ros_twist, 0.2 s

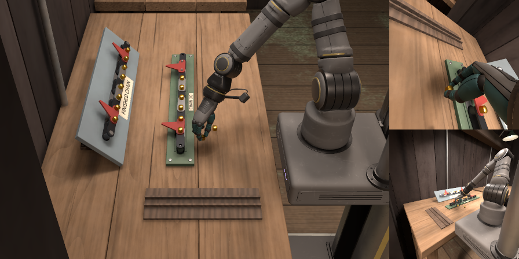R 393 -46 34, 0 -1 -100, 71 70 0, 3, tips 13 28 105, 13 50 106, 6 37 54. Base. Camera 416 975 984, 0 -74 -67, -100 0 0

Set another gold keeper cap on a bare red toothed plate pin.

twist: {linear: {x: 0.040, y: -0.201, z: 0.087}, angular: {x: 0.00, y: 0.00, z: -0.16}}
gripper: {position: 0.000}
thumb: {thumb_x: 0.000, thumb_y: 0.000, thumb_z: 0.000}
index: {index_x: 0.000, index_y: 0.000, index_z: 0.000}
middle: {middle_x: 0.000, middle_y: 0.000, middle_z: 0.000}
cmd_vel: {linear: {x: 0.000, y: 0.000}, angular: {z: 0.00}}
